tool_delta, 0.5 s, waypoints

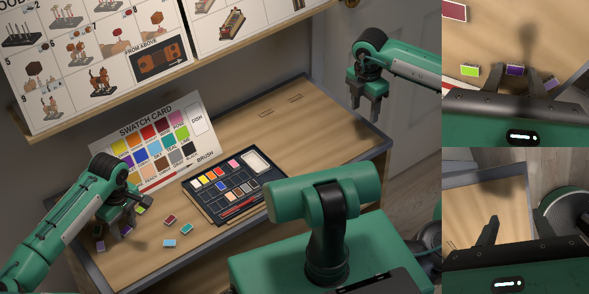R 279 1211 1350, 0 100 -1, 55 -1 -84, 60. L -345 1305 1074, 0 100 0, -61 0 -79, 44. Base. Camera 1331, -6 70 72, 100 8 0

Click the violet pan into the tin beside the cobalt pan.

R500500500 L500500492500500500474 B500500500
